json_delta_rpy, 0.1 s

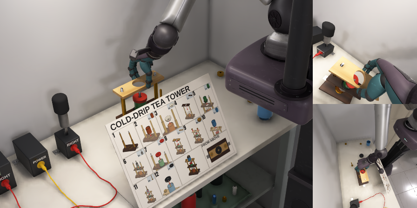R 512 136 254, 0 1 -100, 100 -9 0, 51, tips 16 14 124, 24 80 125, 7 80 125, -10 43 56, -22 42 51. Base. Camera -546 1045 1170, 60 -55 -59, -70 -71 -5

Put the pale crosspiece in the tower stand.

{"arm": {"grip": 0.42, "thumb": {"thumb_x": -1.0, "thumb_y": -20.0, "thumb_z": 3.0}, "index": {"index_x": 1.0, "index_y": 11.0, "index_z": 1.0}, "middle": {"middle_x": 1.0, "middle_y": 10.0, "middle_z": 2.0}}}
